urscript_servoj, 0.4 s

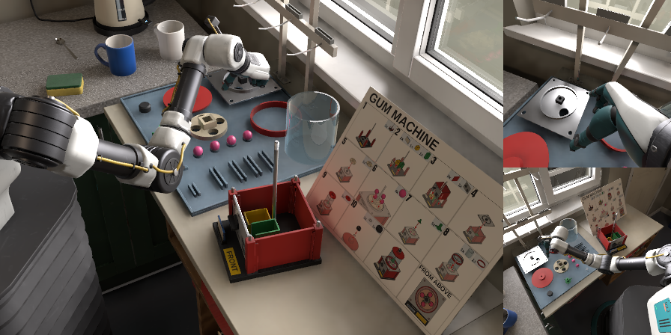R joints 38 15 86 4 -79 50, 641 -347 92, 31 31 -90, 71 -70 1, 70, tips 15 -11 123, 16 105 124, 6 43 78, -10 40 66, -21 39 59. Torso joints 362. Base. Camera -637 -737 969, 72 21 -66, 28 -96 0
servoj([0.6648, 0.2600, 1.5036, 0.0783, -1.3823, 0.8725])
rq_move(69)
set_thumb([0.015, -0.011, 0.123])
set_index([0.016, 0.105, 0.124])
set_middle([0.006, 0.043, 0.078])
set_ring([-0.010, 0.040, 0.066])
set_little([-0.021, 0.039, 0.059])
set_torso([0.362])
set_base([0.000, 0.000, 0.0000])

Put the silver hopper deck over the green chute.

servoj([0.7115, 0.2297, 1.4832, 0.0484, -1.4080, 0.8648])
rq_move(119)
set_thumb([0.015, 0.004, 0.124])
set_index([0.015, 0.092, 0.125])
set_middle([0.006, 0.043, 0.075])
set_ring([-0.010, 0.041, 0.065])
set_base([0.000, 0.000, 0.0003])
